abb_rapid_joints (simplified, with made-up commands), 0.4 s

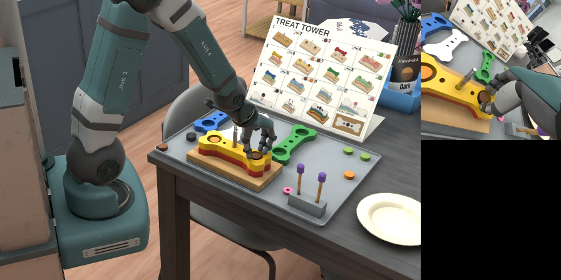R joints -16 13 135 -5 0, 484 140 85, 0 0 -100, 96 28 0, 30, tips 15 25 125, 24 70 125, 7 69 126. Torso joints 518. Base. Camera -29 -864 834, 30 79 -54, 94 -35 2
MoveAbsJ [-16.3,13.0,134.8,-4.5,-0.1], v10, fine, tool0;
g_MoveTo 29.7;
Set_thumb [15.2,25.1,124.6];
Set_index [24.2,70.3,125.0];
Set_middle [6.7,69.2,125.5];
Set_torso [517.9];
Set_base [0.0,0.0,0.0];

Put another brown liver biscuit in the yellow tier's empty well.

MoveAbsJ [-16.4,13.0,134.8,-5.5,0.0], v10, fine, tool0;
g_MoveTo 33.5;
Set_thumb [15.2,22.4,124.6];
Set_index [24.1,70.8,125.0];
Set_middle [6.7,70.8,125.6];
